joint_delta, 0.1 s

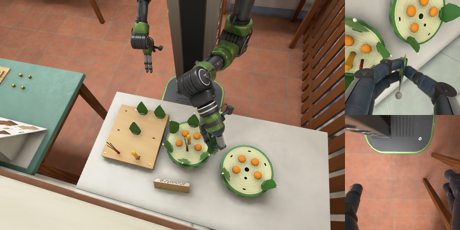R joints -6 -49 110 0 -102 1, 33 -225 742, -1 0 -100, 100 10 -1, 126, tips 0 -75 146, 12 74 147, -12 74 147. L joints -17 2 117 -50 -81 -124, 547 208 1013, 30 20 -93, 63 69 35, 0, tips 0 10 144, 12 -6 146, -12 -8 146. Torso joints 697. Base. Camera 774 187 1713, -39 -19 -90, -25 96 -9

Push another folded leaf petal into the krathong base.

R501500500499500499500i500500500m500500500 L558487446482477546500t500476486i500521489m500521489 B500500500
